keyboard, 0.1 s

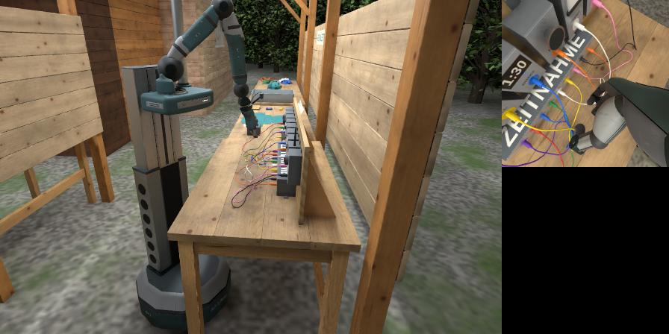R 36 432 1489, 33 70 63, -2 68 -74, 28, tips 16 17 107, 16 77 108, 6 44 75. Base. Camera 1509, 0 39 92, 100 -1 0

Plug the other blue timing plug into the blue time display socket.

> a8 r6 w1 q1
